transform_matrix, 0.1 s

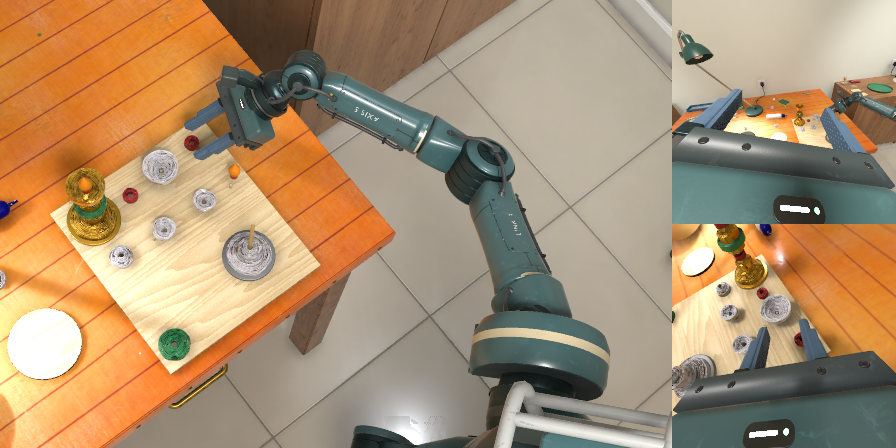R 580 -502 72, 67 39 -63, 50 -87 -1, 42. L 435 83 493, 67 -74 -7, -73 -62 -29, 110. Base. Camera 410 213 1687, -4 -36 -93, -97 -19 12
right matrix: 0.547 0.497 0.673 0.580 0.308 -0.867 0.390 -0.502 0.778 -0.006 -0.628 0.072; gripper: 0.042
left matrix: -0.175 -0.726 0.665 0.435 -0.245 -0.622 -0.744 0.083 0.954 -0.293 -0.069 0.493; gripper: 0.110
base: 0.000 0.000 0.000

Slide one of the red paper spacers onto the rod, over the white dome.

right matrix: 0.533 0.527 0.662 0.582 0.328 -0.850 0.412 -0.523 0.779 -0.003 -0.626 0.057
left matrix: -0.175 -0.726 0.665 0.435 -0.245 -0.622 -0.744 0.083 0.954 -0.293 -0.069 0.494
